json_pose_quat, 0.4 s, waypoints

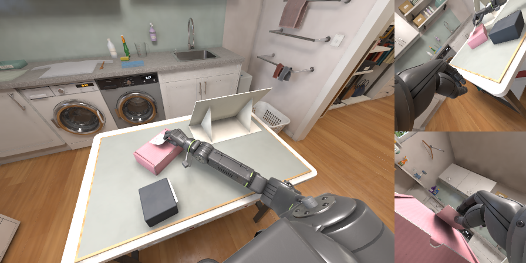R 613 -136 923, 72 38 -58, 50 29 82, 0, tips 13 36 103, 19 45 104, 5 45 105, -8 36 47, -18 35 43. L 351 353 951, 21 -15 -97, -79 55 -26, 5, tips 12 -31 104, 18 -48 105, 3 -48 105, -10 -48 102, -23 -50 91. Base. Head -28 42. Camera 126 -38 1402, 66 -35 -67, -47 -88 0
{"right": {"position": [0.613, -0.136, 0.923], "rotation": [0.243, 0.452, 0.764, 0.392], "gripper": 0.000, "thumb": [0.013, 0.036, 0.103], "index": [0.019, 0.045, 0.104], "middle": [0.005, 0.045, 0.105], "ring": [-0.008, 0.036, 0.047], "little": [-0.018, 0.035, 0.043]}, "left": {"position": [0.351, 0.353, 0.951], "rotation": [0.060, -0.458, 0.879, -0.115], "gripper": 0.005, "thumb": [0.012, -0.031, 0.104], "index": [0.018, -0.048, 0.105], "middle": [0.003, -0.048, 0.105], "ring": [-0.010, -0.048, 0.102], "little": [-0.023, -0.050, 0.091]}, "base": [0.000, 0.000, 0.000], "head": [-0.489, 0.733]}

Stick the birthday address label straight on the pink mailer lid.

{"right": {"position": [0.604, -0.141, 0.894], "rotation": [0.242, 0.452, 0.764, 0.391], "thumb": [0.014, 0.041, 0.101], "index": [0.019, 0.043, 0.103], "middle": [0.005, 0.043, 0.103], "ring": [-0.008, 0.035, 0.047]}, "left": {"gripper": 0.004, "thumb": [0.012, -0.030, 0.104], "middle": [0.003, -0.047, 0.105], "ring": [-0.010, -0.049, 0.102], "little": [-0.023, -0.051, 0.091]}, "head": [-0.487, 0.733]}
